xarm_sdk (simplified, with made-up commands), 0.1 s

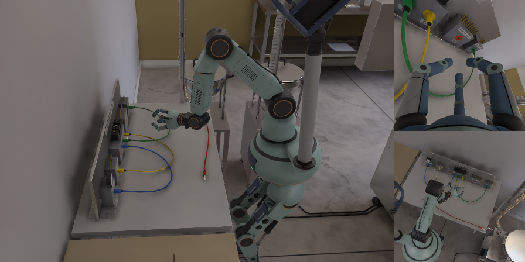R 509 -141 955, 76 -55 -35, -41 -82 40, 30, tips 0 -23 147, 20 12 147, -20 12 147. Base. Camera 437 1266 1856, -7 -82 -57, -100 7 2
arm.set_servo_cartesian([508.6, -141.4, 955.3, 130.7, -57.8, 18.2])
arm.set_gripper_position(182)
arm.move_thumb(0.0, -22.9, 146.9)
arm.move_index(20.1, 11.5, 146.5)
arm.move_middle(-20.5, 11.6, 147.2)
base.move(0.0, 0.0, 0.0)

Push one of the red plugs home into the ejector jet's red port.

arm.set_servo_cartesian([478.8, -167.6, 954.8, 134.1, -56.6, 5.8])
arm.set_gripper_position(180)
arm.move_thumb(0.0, -23.5, 147.0)
arm.move_index(20.5, 12.0, 146.6)
arm.move_middle(-20.1, 11.9, 147.3)
base.move(0.2, 0.0, 0.0)
